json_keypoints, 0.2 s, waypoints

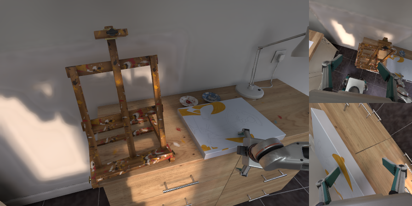R 465 -505 -9, 56 -30 -77, -68 36 -64, 142. L 466 96 588, 51 4 -86, 8 -100 0, 122. Camera 123 -22 602, 77 -21 -60, -26 -96 0
{"right": {"points": [397.7, -468.8, 83.3, 520.2, -534.2, 42.2, 410.0, -475.2, -60.8]}, "left": {"points": [404.6, 90.9, 690.7, 472.0, 25.3, 587.7, 460.4, 166.9, 587.9]}}

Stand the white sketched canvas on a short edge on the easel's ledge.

{"right": {"points": [354.1, -470.0, 83.8, 475.6, -534.2, 39.0, 363.7, -474.8, -60.2]}, "left": {"points": [405.6, 90.5, 690.8, 473.2, 24.4, 588.3, 461.1, 166.0, 587.5]}}
